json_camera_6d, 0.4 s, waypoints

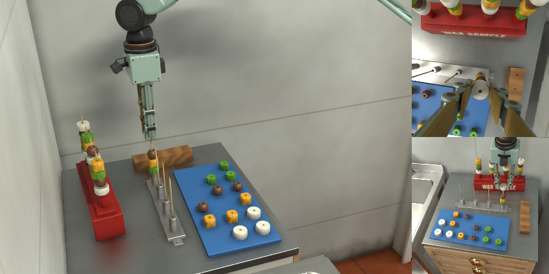R -168 -25 1318, 4 89 46, -30 -43 85, 36. Camera 1689, -3 -88 -47
{"arm": {"position": [-0.168, -0.025, 1.318], "rotation": [-0.953, 0.170, -0.252, -0.302, -0.433, 0.849], "gripper": 0.036}}

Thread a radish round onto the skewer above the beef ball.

{"arm": {"position": [-0.167, 0.009, 1.336], "rotation": [-0.953, 0.166, -0.254, -0.302, -0.435, 0.848], "gripper": 0.032}}
